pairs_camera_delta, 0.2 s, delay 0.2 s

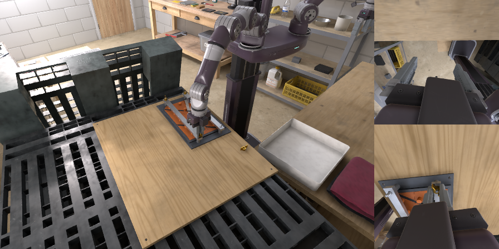R 52 41 1025, 2 76 65, -82 38 -42, 17. L 1028 -557 1342, 2 76 65, -87 34 -37, 94. Base. Camera 1672, -1 -76 -65

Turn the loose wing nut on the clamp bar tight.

R: position x=+0 y=+0 z=+0 rotation rx=+0.2 ry=+12.5 rz=+10.6 grip=-17 | L: position x=+0 y=+0 z=+0 rotation rx=-0.1 ry=+0.0 rz=+0.0 | base forward=+0 left=+0 turn_left=+0.0
